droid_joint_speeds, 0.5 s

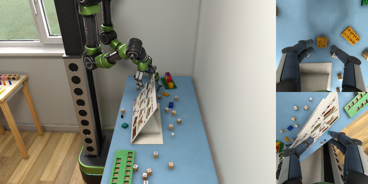R joints 34 -12 132 43 -109 114, 355 -322 1087, 1 0 -100, -64 -77 -1, 43, tips 0 -31 145, 12 30 147, -12 30 147. L joints -28 -11 81 -26 -35 -141, 395 86 792, 0 0 -100, 100 -10 0, 44, tips 0 31 146, 12 -30 147, -12 -30 146. Torso joints 802. Base. Camera 418 -1391 1693, -8 85 -53, 100 8 -3

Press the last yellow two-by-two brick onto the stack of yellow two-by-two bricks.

[0.00, 0.00, 0.00, 0.00, 0.00, 0.00, 0.65, 0.000, 0.000, 0.000, 0.000, 0.000, 0.000, 0.000, 0.000, 0.000, 0.00, 0.07, -0.23, -0.11, 0.14, 0.12, 0.72, 0.000, -0.012, 0.001, 0.000, 0.009, 0.000, 0.000, 0.009, 0.000, 0.000, 0.000, 0.000, 0.000]
